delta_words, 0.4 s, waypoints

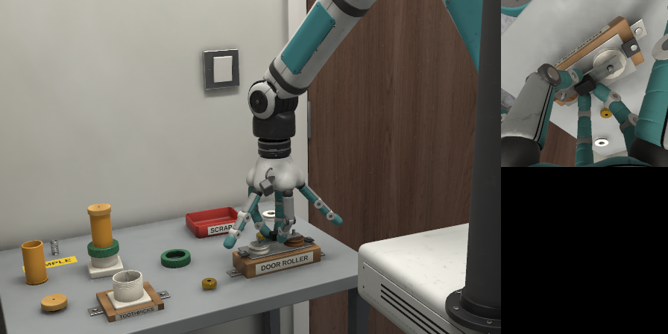R 35 434 1097, 0 100 0, -43 0 90, 21, tips 0 -17 147, 113 -37 129, 11 15 147, -11 15 147, -111 -36 131. Base. Camera 499, -1 27 96, 100 3 0

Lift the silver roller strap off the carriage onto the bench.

R right 0 close 20t500510496i498501502m495493497r505493497l501500500 B500500500
